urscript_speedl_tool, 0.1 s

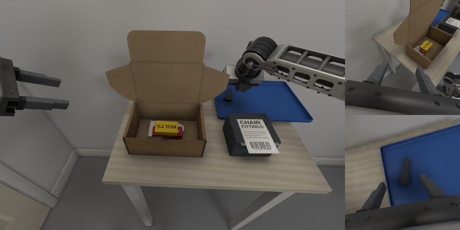R 221 364 487, 4 86 50, 100 0 -8, 80. L -261 231 292, 58 62 53, 53 21 -82, 64. Base. Head 2 46. Camera 434, 0 72 69, 100 0 0

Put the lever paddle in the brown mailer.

speedl(in_tool([-0.011, 0.008, 0.109, -0.04, -0.01, 0.07]), a=5) # right
rq_move(128) # right
speedl(in_tool([0.000, 0.000, 0.000, 0.00, 0.00, 0.00]), a=5) # left
rq_move(106) # left
set_base([0.000, 0.000, 0.00])
set_head([0.00, 0.00])
